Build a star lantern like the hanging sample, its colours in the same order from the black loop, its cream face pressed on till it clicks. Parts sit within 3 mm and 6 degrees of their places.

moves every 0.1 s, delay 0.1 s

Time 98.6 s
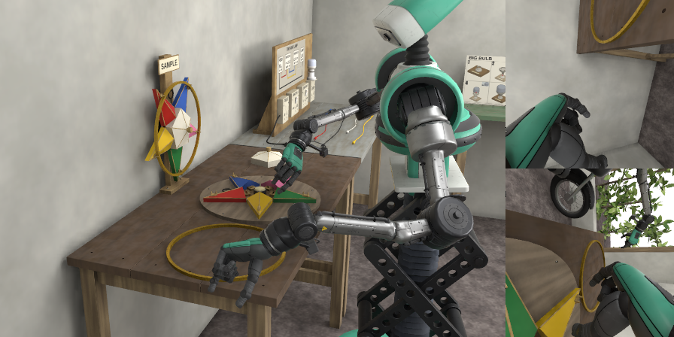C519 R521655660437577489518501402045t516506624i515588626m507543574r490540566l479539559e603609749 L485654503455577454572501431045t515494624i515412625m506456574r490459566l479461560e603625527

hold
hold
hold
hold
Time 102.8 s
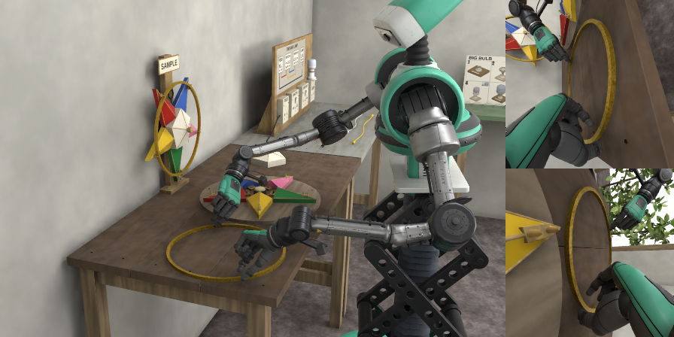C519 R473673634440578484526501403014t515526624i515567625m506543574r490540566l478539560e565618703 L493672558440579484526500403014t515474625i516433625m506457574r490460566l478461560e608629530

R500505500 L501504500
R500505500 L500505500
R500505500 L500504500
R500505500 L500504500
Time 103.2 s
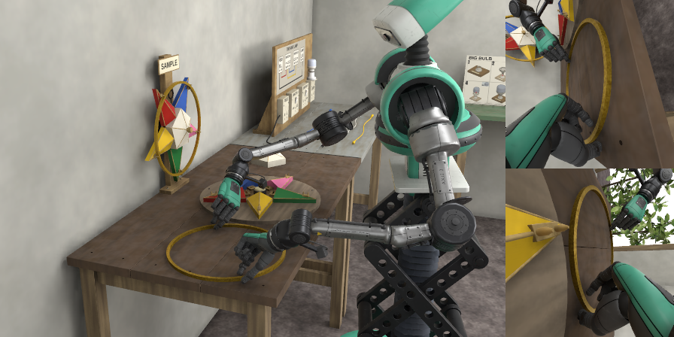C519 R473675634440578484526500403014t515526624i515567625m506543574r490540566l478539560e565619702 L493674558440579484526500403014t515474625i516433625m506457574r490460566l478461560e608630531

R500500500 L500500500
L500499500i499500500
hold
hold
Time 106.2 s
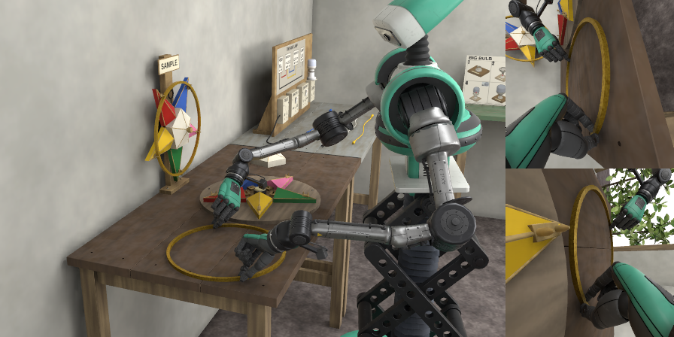C519 R473675634440578484526500403000t515536624i516555626m506543573r490540565l479539559e565619702 L493674559440578484526500403000t515461624i516443626m506456572r490460564l479461558e608630531

Rm500500497r500500497 Lm500500497r500500497
Rm500500497r500500497l501500498 Lm500500497r500500497l501499498
Rm500500497r500500497l501500498 Lm500500497r500500497l500500498
R500499500 L500499499
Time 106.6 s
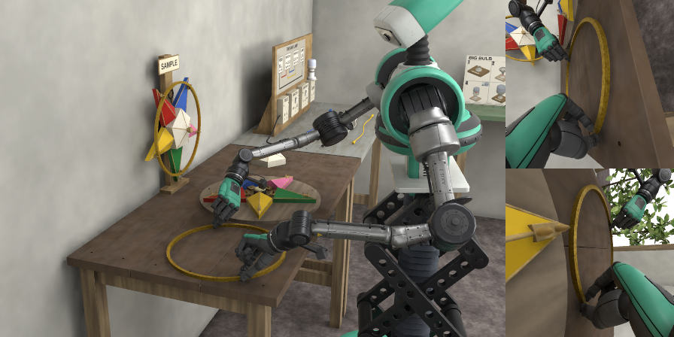C519 R473675634440578484526500403000t515537624i516554626m506543569r490540561l479539556e565619702 L493674559440578484526500403000t515461624i516443626m506456568r490460561l479461555e608630531

R500489500t501508498m500500497r500500497l500500498 L500489499m500500497r500499497l500500498
R500476502 L500476501
R501464506i501492497m500500497r500501498l500501498 L502465505t500495499i501508498m500500497l500499499
R503460512t500506498m500501498 L503461512t500497499i501506498m500499500r499498500l500498500
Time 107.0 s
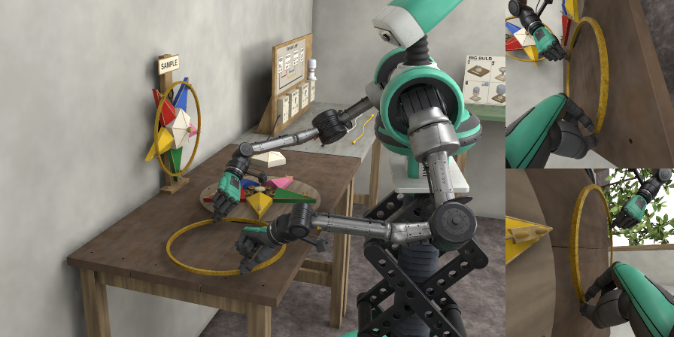C519 R473668634440578484526501403000t516537624i517555626m506543566r490540559l479539553e565618704 L494668559440579484526500403000t515461624i516443626m506456565r491459558l479461553e608629530

R506466524t500507498l500501499 L506466523m500500501r499499501l500499501
R508476534i501490497m500501499r499501499l500501499 L509476534t500496499i501506498m500500503r500500502
R510487541t501508498 L510488541l500501502e500510511
R511494545500499500500r500501499l500501499 L511495544
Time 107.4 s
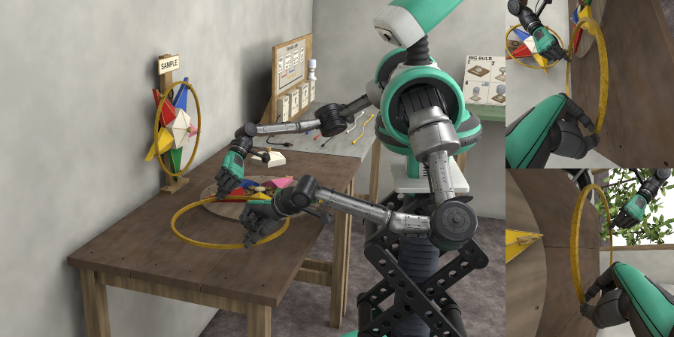C519 R476656646440578484526501403000t515537624i516555626m506545564r490541557l479541552e568615715 L497655570440579484526500403000t515462624i516443626m506456567r490459559l478459553e608627528

R511498546m500500499r500501499e518496530 L512498545
R511499545 L512498545
R511499545 L511499544
R511499545 L511499544e498515524
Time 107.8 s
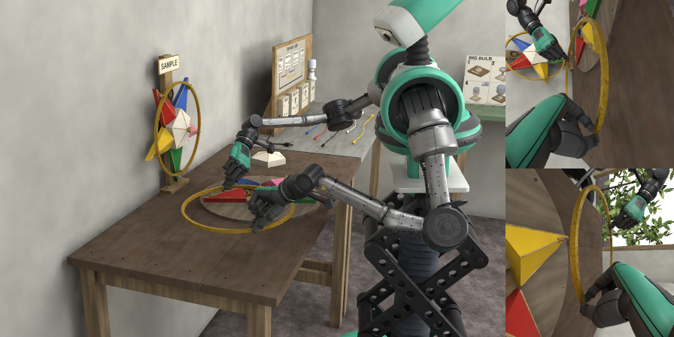C519 R482655667440578484526501404000t515537624i516555626m506545563r490542556l478542551e578613730 L502654592440578484526500404000t515462624i516443626m506456567r490459560l478460555e606634537

R511499545 L512499544e498516527
R511499545 L512498545
R511499545 L512499545500499500500
R511498544 L512499544
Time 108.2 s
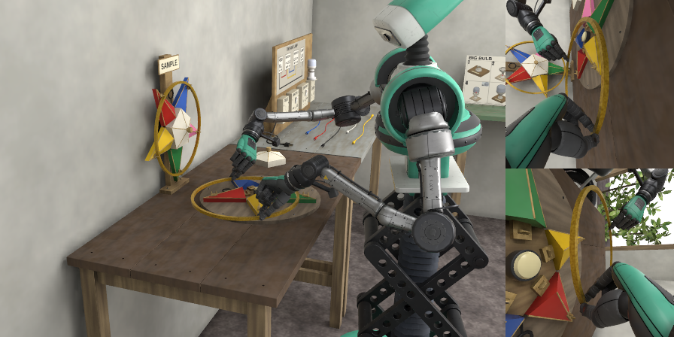C519 R486654684440578484526500404000t515537624i516555626m506545563r490542556l478542551e584612737 L507653609440578484526500404000t515461624i516443626m506456567r490459560l478460555e606639546

R511499544 L512499544
R511499544501499500500 L512499544e499510532
R511498545 L511499544e497508531
R511499545500500500500t501507498i502492497r500501500 L511499544e488505521
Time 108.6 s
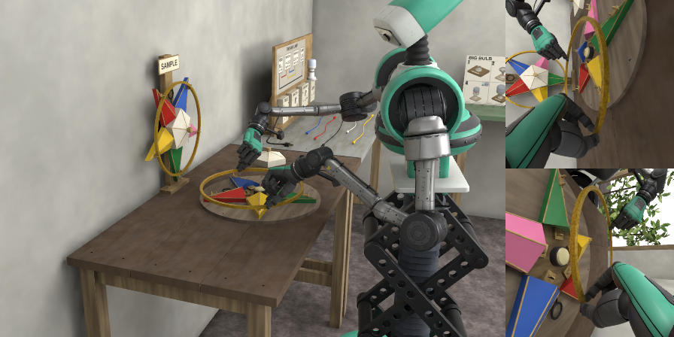C519 R491654703440578484527501404000t515537624i516555626m506545563r490542556l478542551e592609743 L512653628440578483527500404000t515461624i516443626m506456567r490459560l478460555e604644559

R510500543t501506498i501492497m500500501 L511499544t500495498i501508498e480503512
R510501541t501507498 L511500541501500500500t500494498i501509497m500500499l501499499e479502512
R509502538t501506498 L510503538t501493498m500500498r500499499e479500510
R508506533t501504499i501495498m500500501r500500501l500499501 L509507533t501491497i502510497r500499498l500499498e478499506
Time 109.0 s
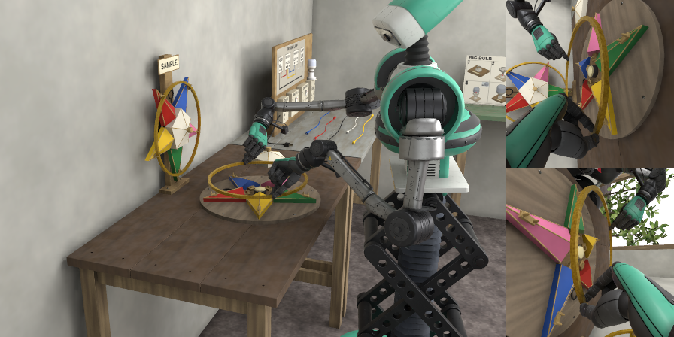C519 R496654722440578484527501404000t516537624i516555626m506545564r490543556l478542551e597607747 L517653646440578483527500404000t515462624i516443626m506456567r490459559l479459554e597646567

R505512520t500504499m500499503r500499502l501499502 L505513520m500500497e483497498
R502516508r500499503l501499503 L502517507r499499498l500499498e494498494
R500510502m500500502 L501511501m500499498r499499498e500499495
R500504500 Lt500494498i500507497r500500499
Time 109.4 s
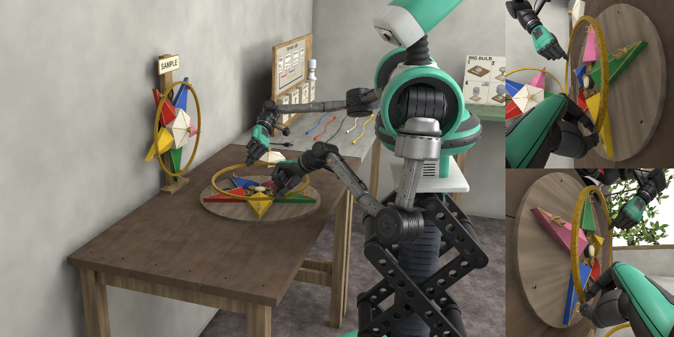C519 R498659729440578483527500404000t516536624i516555626m506544566r490542559l479541554e598607747 L519658654440578483527500404000t516461624i516443626m507456564r490457557l478458552e591645568

Lt500496499i500506498m500500502r500501501l501501501
Lm500501503r500501503l501501502
Lm500501503
R500502500 L499502499499500501500m500501502l500501502
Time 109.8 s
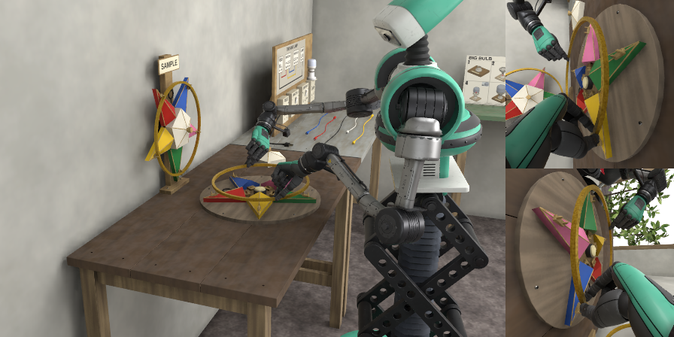C519 R498659729440578484527501404000t516537624i516555626m506544567r490542560l479541554e598607747 L520659654440578484527501404000t515462624i516443626m507456566r490458559l479459553e591645567

R500504499499500501500 L499504499
R499505499 L500504499499500501500
R499505500499500501500 L500504500499500501500
R500504500 L500504500
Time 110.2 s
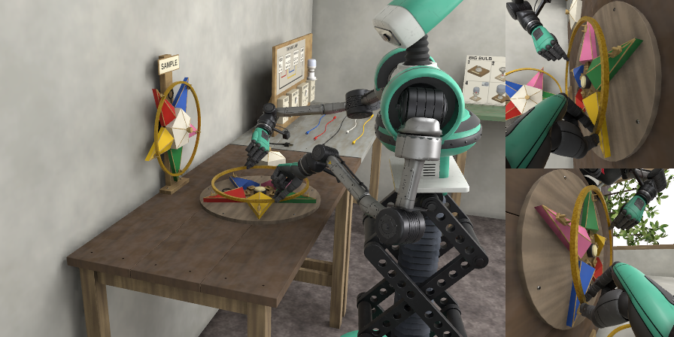C519 R498661729439577483527500404000t516537624i516555626m506544567r490542560l479541554e598608747 L519660654439577483527500404000t515462624i516443626m507456567r490458560l478460554e591645567

R500504500 L500504500
R500505500 L500504499
R500505500 L500504499
R500505500 L500504500
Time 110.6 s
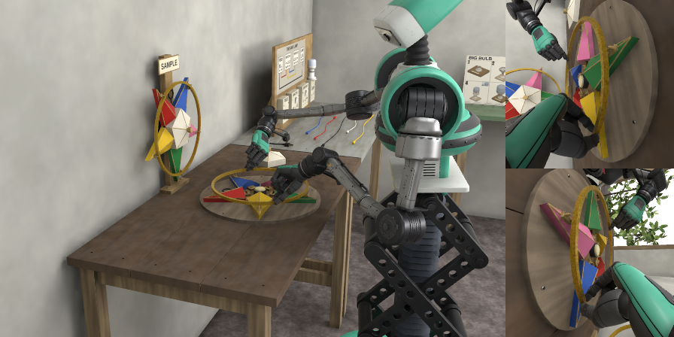C519 R498663729439577483527500404000t516537624i516555626m506544567r490542560l479541554e597609746 L519662654439577482527499404000t515462624i516443626m507456567r490458560l478460554e592645567

R500505500 L501504500
R500505500 L501504500
R500504500 L500504500
hold
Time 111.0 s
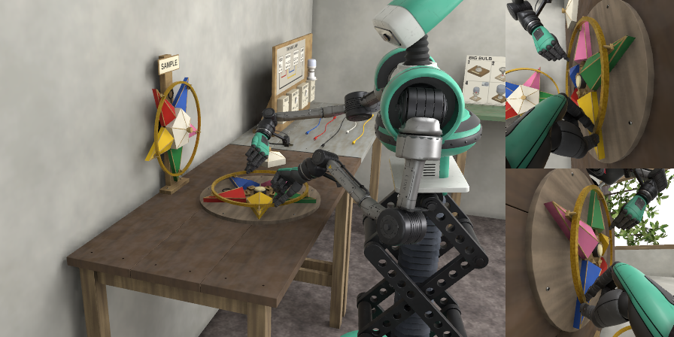C519 R498666729439577483527500404000t516537624i516555626m506544567r490542560l479541554e597610745 L519664654439577482527499404000t515462624i516443626m507456567r490458560l478460554e592645567

hold
Rm500500501r500500501 Li501505499m500500501r500500501
Rt500502499i500498499 Lt500498499i500503499
Rt500499500i500501500m500500499r500500499 Lt500501500i500500499m500500499r500500499
Rm500500499r500500499 Li500499500m500500499r500500499
Rt500498500i500501500 Lt500502500i500498500
Rt500498500i500502500 Lt500502500i500498500
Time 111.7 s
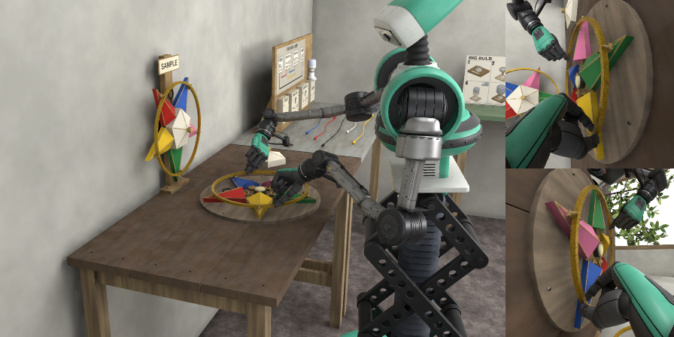C519 R498666729439577483527500404001t515535624i516557626m506544567r490542560l479541554e597610745 L519664654439577482527499404000t515463624i516441626m507456567r490458559l478460555e592645566

Rt500496500i499504500 Lt500503500i499497500
Rt500493500i499508500m500500502r500500502l500500502 Lt500508500i499493500m500500502r500500502l500500502
Rt500495500r500498503 Lt500507500r500500503
Rm500500502r500498504l500500503 Lm500500502r500499503
Rm500500502 Lm500500502r500500502l500500502
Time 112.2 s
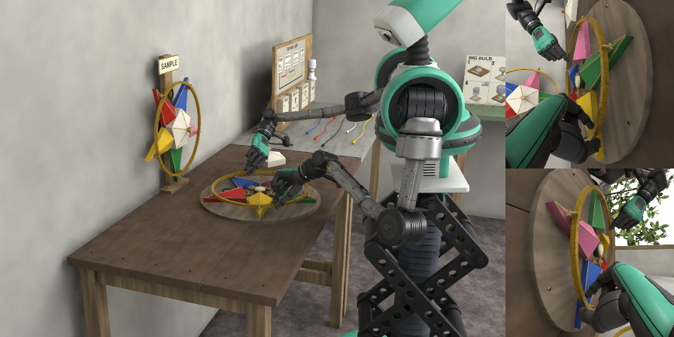C519 R498666729439577483527500404010t515529624i515564626m506544568r490541562l479540556e597610745 L519664654439577482527499404009t515470624i515436626m507456569r490459561l478460556e592645566

Rm500500502r500500502l500500502 Lm500500502r500500502
Rm500500502r500500502 Li500500499m500500502
Rm500500502l500499501 Lm499500502r500500502l501500501
Rm500500502 Lm499500502r500501501
Lm500500502r500501501
Rm500500502l501499501 Lm500500502r500501501l500501501
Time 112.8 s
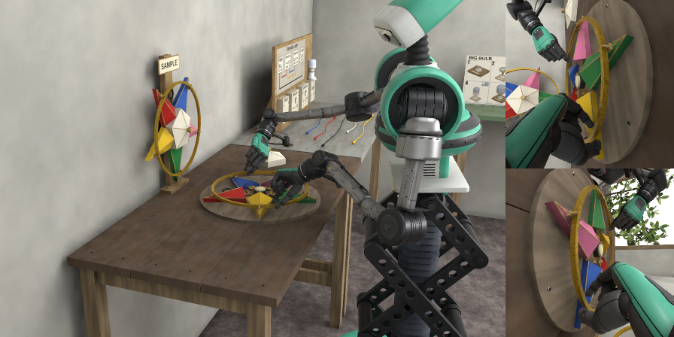C519 R498666729439577483527500404012t515528624i515565626m507544572r490540566l478539559e597610745 L519664654439577482527499404011t515472624i515434625m506457573r490459565l479460559e592645566

hold
R500494500t500495500i500505500m500499501 L500494499
R501484500t500491500i500509500 L500484499
R502472505500501500500e507487510 L497473497500502500500
R505464513499504500500e512482514 L492465493500504500500
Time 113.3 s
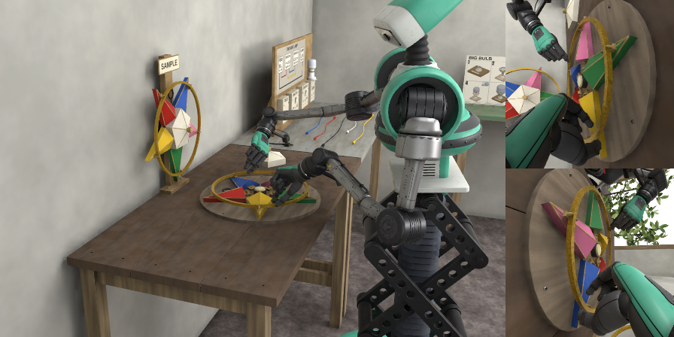C519 R498662729439577483527500404021t515522624i515572626m507543574r490540566l479539560e598607747 L519660653439577483527499404011t515472624i515434625m506457574r490460566l478461559e590645567

R510469527499509500500 L484466481500510500500
R516483541500513500500 L476473468500517499500
R518494551500516500500 L474481457500522499500
R519498554500517500500 L477485452500523499500e483472442
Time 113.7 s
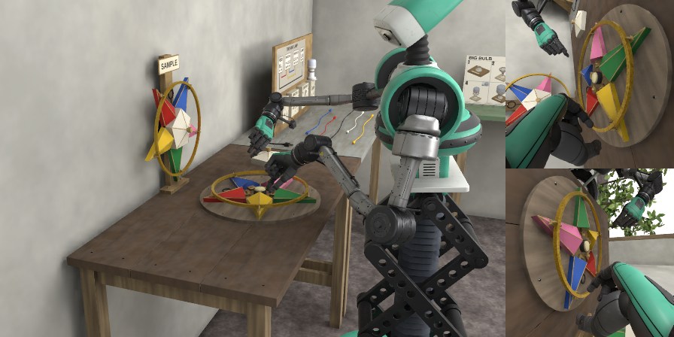C519 R502651741437577490515500401024t515520624i515574626m507543574r490540566l479539560e606602752 L513648646437577492512499401011t515472624i515434625m506457574r490460566l478461559e582642559

R519499554500517500500 L485487452501522499500e492470446
R519499555500517500500 L492488456501519499500
R519500555500518500500 L497491464501515500500
R519500554501518500500e514485506 L499494473500511500500
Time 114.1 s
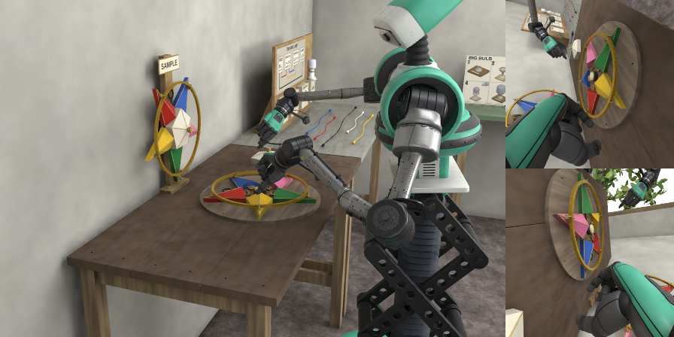C519 R510651765437577506489499401024t515520624i515574626m507543574r490540566l479539560e615596756 L506642627438578512480500402012t515472624i515434625m506457574r490460566l478461559e578629536

R517502550501516500500e509488504 L500497483500507499500
R514505544500514500500
R510511530500510500500
R505516515
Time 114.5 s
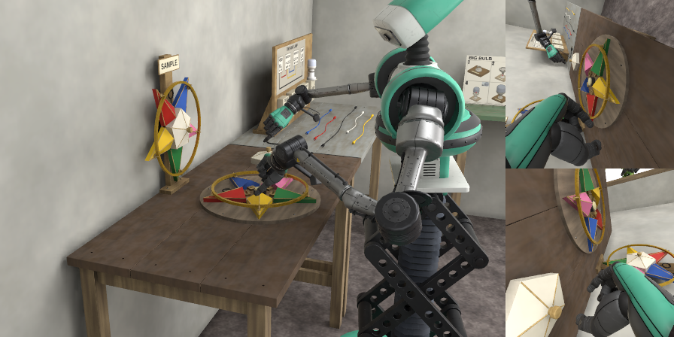C519 R518652787440577521466500406024t515520624i515574626m507543574r490540566l479539560e620592757 L506640620440578520469500405012t515472624i515434625m506457574r490460566l478461559e579623529

R501513505
R500506500 L500500499
hold
hold
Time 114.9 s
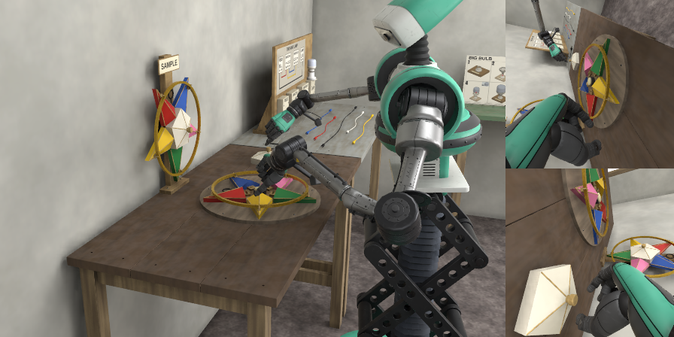C519 R520657791441577524462500407024t515520624i515574626m507543574r490540566l479539560e619595756 L506641620440578519469500405012t515472624i515434625m506457574r490460566l478461559e579623529

Rt500502500i500498500
R500501500
R500503500
R500505500
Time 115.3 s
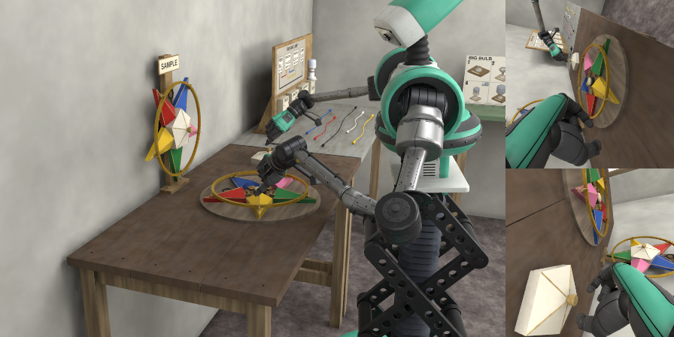C519 R520657791441577524462500407022t515521624i515573626m507543574r490540566l479539560e619595756 L506641620440578519469500405012t515472624i515434625m506457574r490460566l478461559e579623529

R500505500
R500505500
R501504500
R501504500
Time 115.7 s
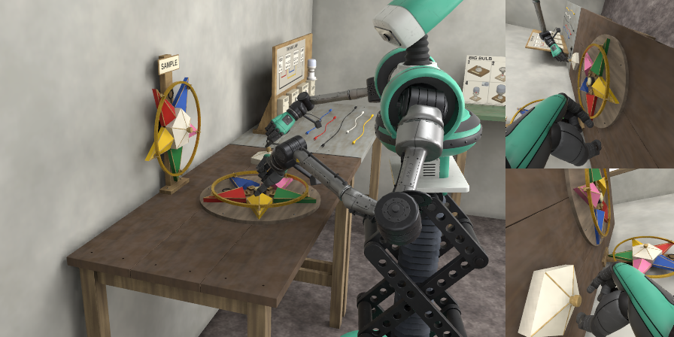C519 R520659791441577524462500407022t515521624i515573626m507543574r490540566l479539560e618596756 L506641620440578519469500405012t515472624i515434625m506457574r490460566l478461559e579623529

R500504500
R500505500
R500505500
R500505500
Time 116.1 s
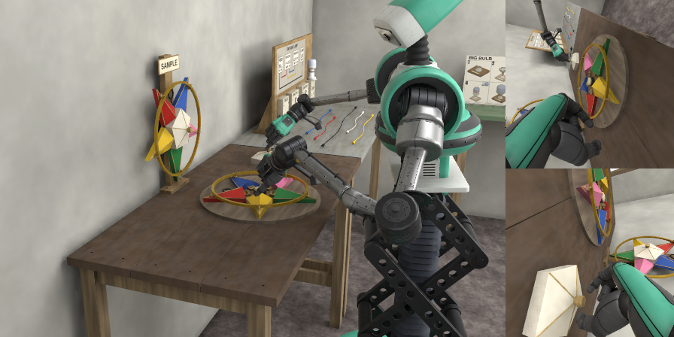C519 R520662791441577524462500407022t515521624i515573626m507543574r490540566l479539560e617598755 L506641620440578519469500405012t515472624i515434625m506457574r490460566l478461559e579623529

R500504500
R500504500
R500505500
hold
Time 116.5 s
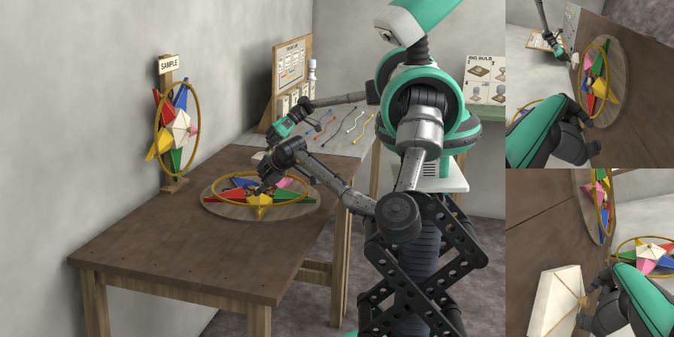C519 R520663791441577524462500407022t515521624i515573626m507543574r490540566l479539560e617599755 L506641620440578519469500405012t515472624i515434625m506457574r490460566l478461559e579623529

hold
R500500500
hold
Ri500498500
Rt500505500i500493500
hold
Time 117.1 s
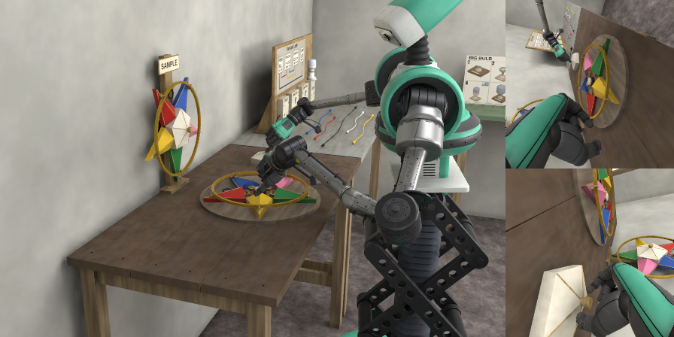C519 R520664791441577524462500407021t515521624i515572626m507543574r490540566l479539560e616599755 L506641620440578519469500405012t515472624i515434625m506457574r490460566l478461559e579623529

Rt500505500i500493500
Rt500504500i500493500
Rt500504500i501493500
Rt500504500i501492499
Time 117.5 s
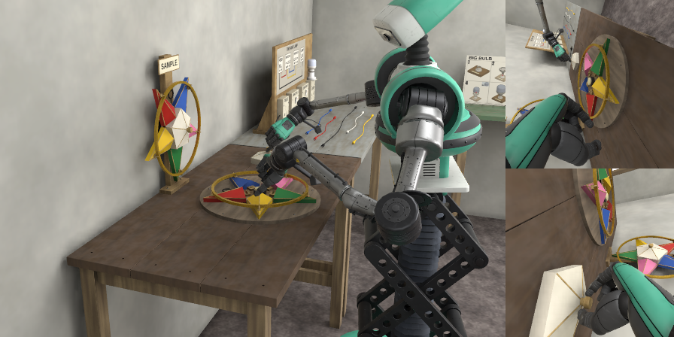C519 R520664791441577524462500407011t515527624i515563626m507543574r490540566l479539560e616599755 L506641620440578519469500405012t515472624i515434625m506457574r490460566l478461559e579623529

Rt499505500i500496499
Rt500504499i500494498
Rt501508497i502491497m500500498r500501498l500500498
Rt501510496i502488496m500500497r500500497
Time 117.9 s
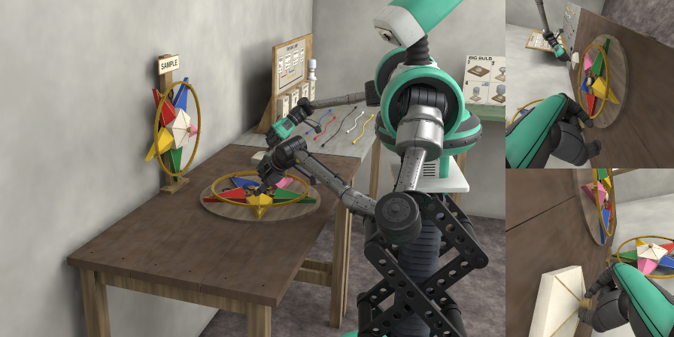C519 R520664791441577524462500407007t515529625i516559626m507543574r490540566l479539560e616599755 L506641620440578519469500405012t515472624i515434625m506457574r490460566l478461559e579623529

Ri502489497m500500497l501500497
Rt501511498m500500497r500500497
Rm500500497r500500497l501501497
Rm500500497r500500497
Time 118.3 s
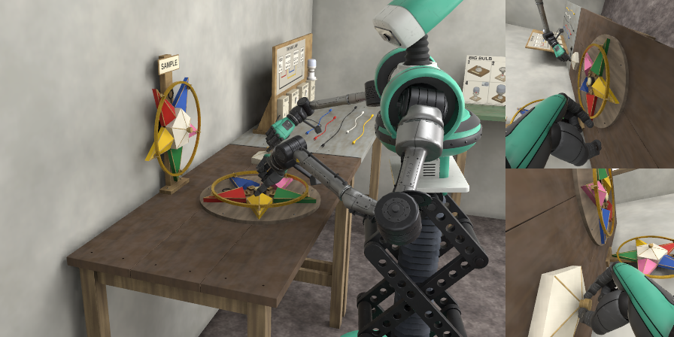C519 R520664791441577524462500407007t515529624i516558626m507543570r491540562l480539556e616599755 L506641620440578519469500405012t515472624i515434625m506457574r490460566l478461559e579623529

hold
R500493499t501511497m500500497r500500497l500500498
R500483499
R500470497m500500497r499501498l500500498
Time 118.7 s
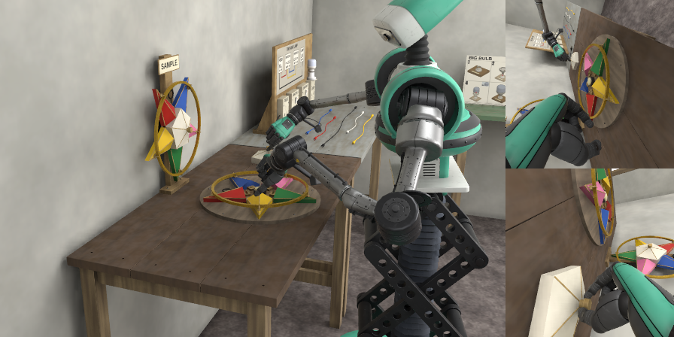C519 R520661791441577524462500407007t515529625i516559626m507544566r491540558l479540553e618597755 L506641620440578519469500405012t515472624i515434625m506457574r490460566l478461559e579623529

R500461493500499500500
R499461481500496500500e514469508
R498469465500493500500i501489496m500501498r500501499l500501499
R496480451500491500500
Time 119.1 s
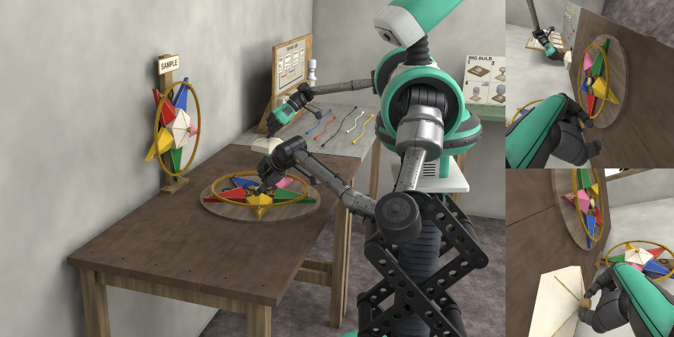C519 R519646782440577521467500406007t515530625i516559626m507544564r490541557l479540552e624585759 L506641620440578519469500405012t515472624i515434625m506457574r490460566l478461559e579623529

R495491443499489500500
R495497440499488500500r500502499l500501499
R495499440500488500500
R494498441500489500500
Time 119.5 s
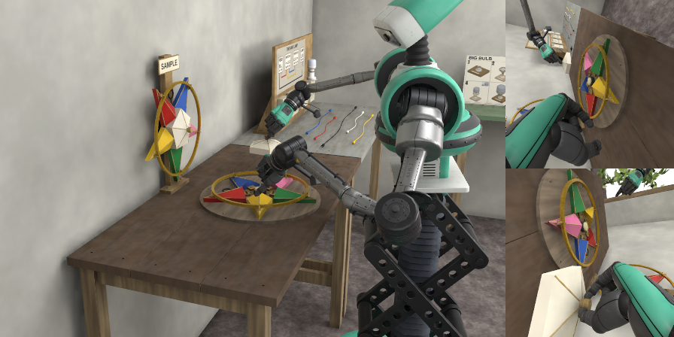C519 R517644760438577512481500402007t515529625i516558626m507545563r490542556l478541551e625580759 L506641620440578519469500405012t515472624i515434625m506457574r490460566l478461559e579623529

R494498440499489500500
R495498440499488500500
R495498440500488500500
R494498441500489500500e486521496
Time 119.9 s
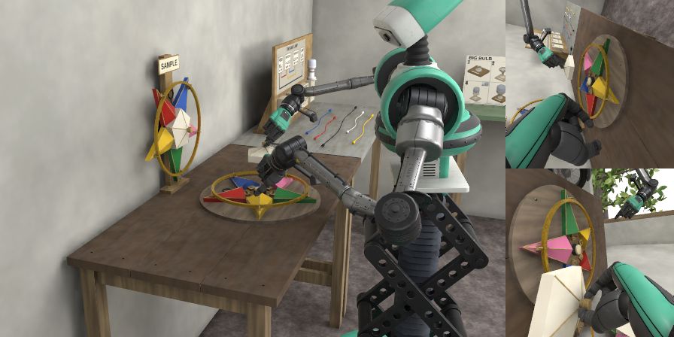C519 R514643734437577502497500400007t515529625i516558626m507545563r490543556l478542551e624585759 L506641620440578519469500405012t515472624i515434625m506457574r490460566l478461559e579623529

R494498441499489500500e482522494
R494498441499489500500
R495499442500489500500
R495501447500490500500
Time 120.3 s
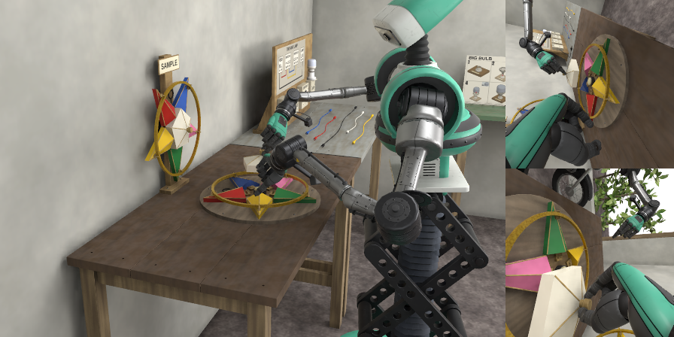C519 R511642708437577491514500401007t515529625i516558626m507545563r490543556l478542551e616595756 L506641620440578519469500405012t515472624i515434625m506457574r490460566l478461559e579623529

R495504454500491500500
R497509467500493500500
R499515484
R500513496
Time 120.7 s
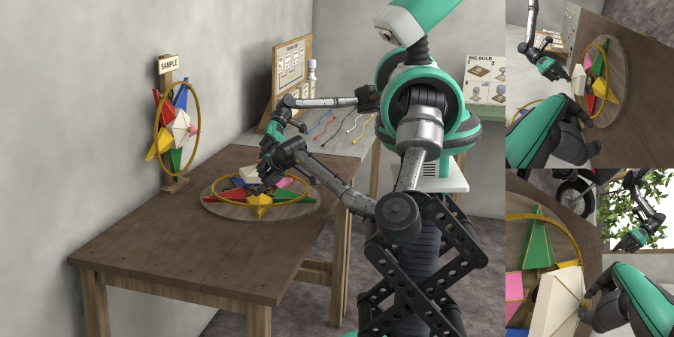C519 R509646690439577484526500403007t515529625i516558626m507545563r490543556l478542551e607606750 L506641620440578519469500405012t515472624i515434625m506457574r490460566l478461559e579623529

R501506500
hold
R500500500
hold
R500501500499500500500
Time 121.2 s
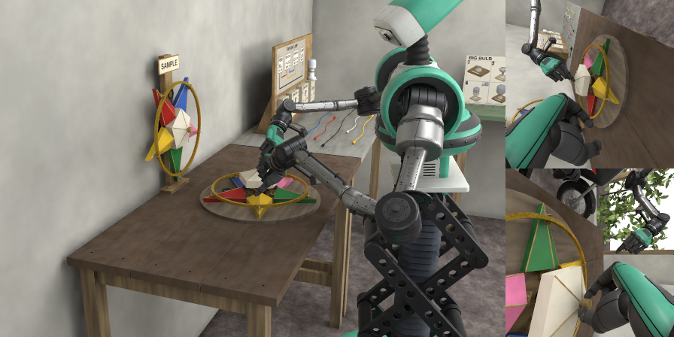C519 R509648690439577484526500403007t515529625i516558626m507545563r490543556l478542551e607606750 L506641620440578519469500405012t515472624i515434625m506457574r490460566l478461559e579623529

R500503501
R500505501
R501505501499499501500
R501505501
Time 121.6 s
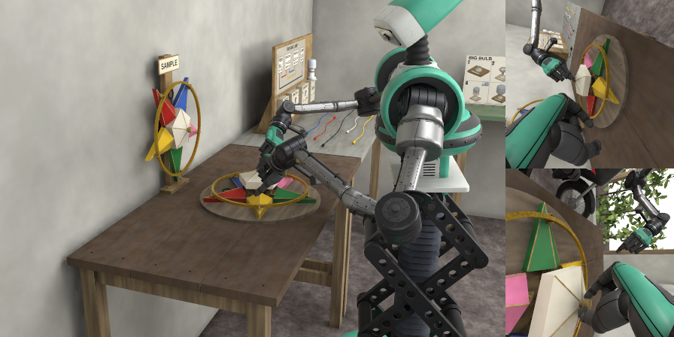C519 R509649690439577483526499403007t515529625i516558626m507545563r490543556l478542551e607607750 L506641620440578519469500405012t515472624i515434625m506457574r490460566l478461559e579623529

R500505501
R500505500
R500505500
R500505500
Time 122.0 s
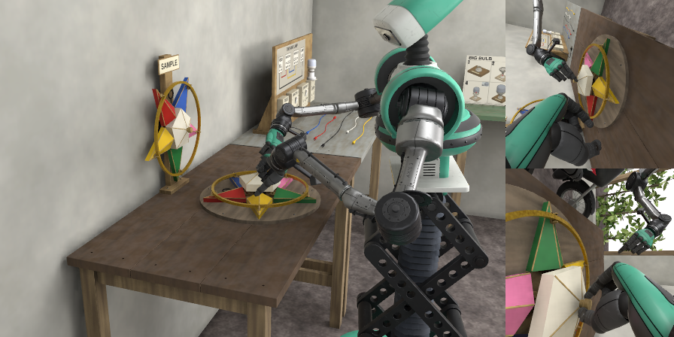C519 R509652690438577482526499404007t515529625i516558626m507545563r490543556l478542551e607608749 L506641620440578519469500405012t515472624i515434625m506457574r490460566l478461559e579623529

R500505500
R500505500
R501505500
R501505500
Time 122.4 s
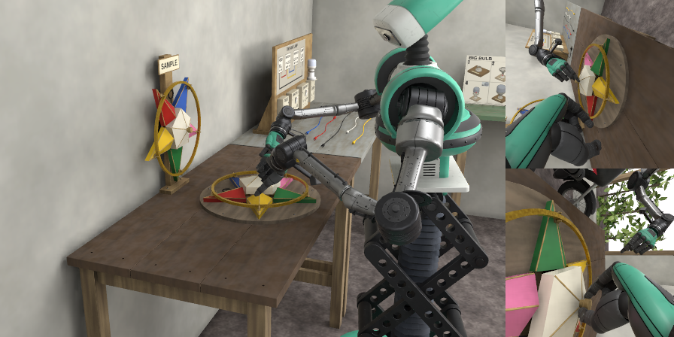C519 R509654690438577482526499404007t515529625i516558626m507545563r490543556l478542551e607609749 L506641620440578519469500405012t515472624i515434625m506457574r490460566l478461559e579623529

R500505500
R500505500
R500505500e498499501
R500503500
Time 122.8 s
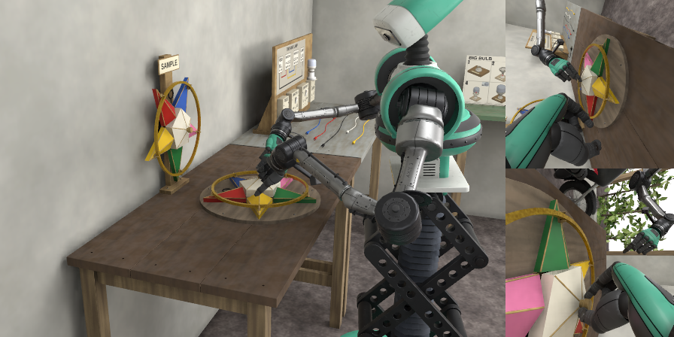C519 R509656690438577482526499404007t515529625i516558626m507545563r490543556l478542551e607609749 L506641620440578519469500405012t515472624i515434625m506457574r490460566l478461559e579623529

hold
R500501500
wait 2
R500503500t502511497i501491497
R500505500
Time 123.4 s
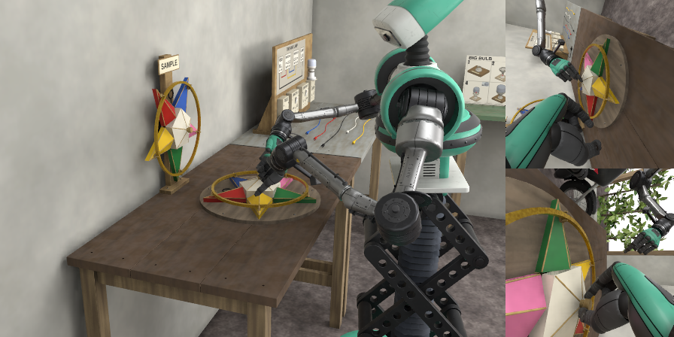C519 R509657690438576482526499404007t515529624i516558626m507545563r490543556l478542551e607609749 L506641620440578519469500405012t515472624i515434625m506457574r490460566l478461559e579623529

R500506500
R500508500t503510497
R500509500
R500509500i501492498
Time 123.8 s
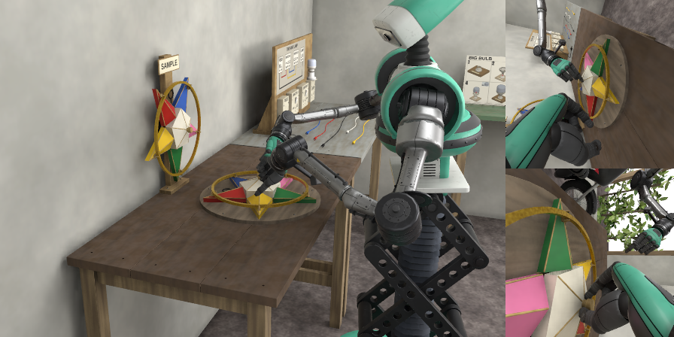C519 R509658690438576482526499404007t515530624i516558626m507545563r490543556l478542551e607609749 L506641620440578519469500405012t515472624i515434625m506457574r490460566l478461559e579623529

R500512500
R499513500
R499515501t501509498i502491497
R499517501
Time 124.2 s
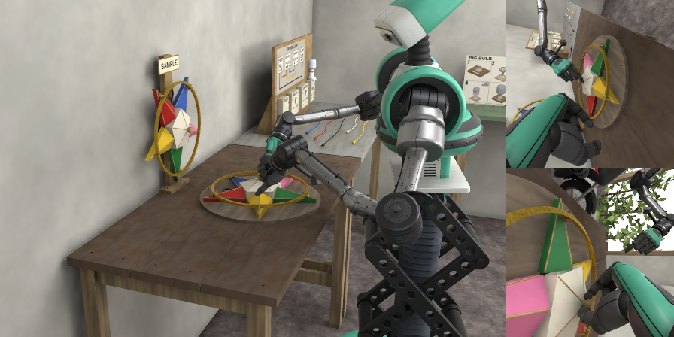C519 R509658690437575481526498404007t515529624i516558626m507545562r490543556l478542551e608610748 L506640620440578519469500405012t515472624i515434625m506457574r490460566l478461559e579623529

R498501500500500499500
R499501501501500498500
hold
hold
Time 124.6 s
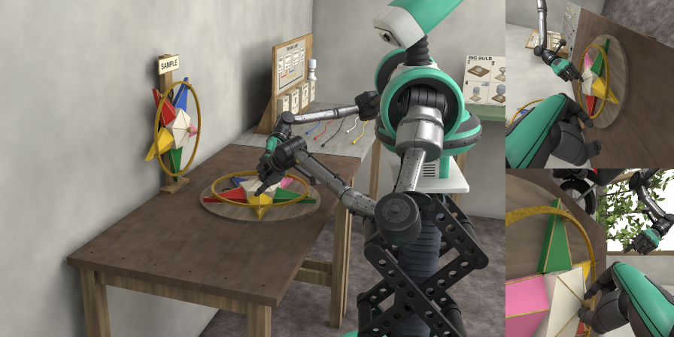C519 R509658690438576481526497404007t516530624i516558626m507545562r490543556l478542551e608610749 L506641620440578519469500405012t515472624i515434625m506457574r490460566l478461559e579624529

hold
R499502500
R499501500501500499500
R500499500
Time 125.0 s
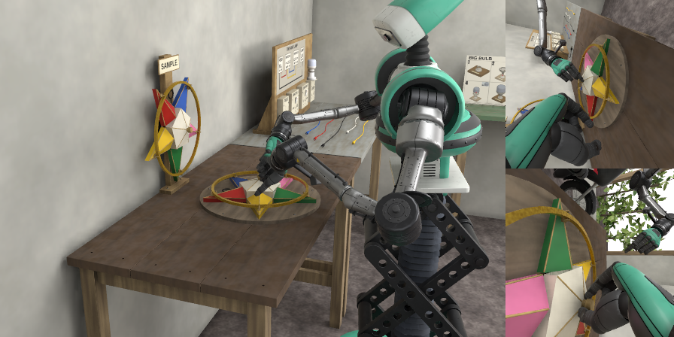C519 R509658690438576481526498404007t516530624i516558626m507545562r490543556l478542551e608610749 L506641620440578519469500405012t515472624i515434625m506457574r490460566l478461559e579623529

R500498500
R500498500501500500500
Rt499508498
hold
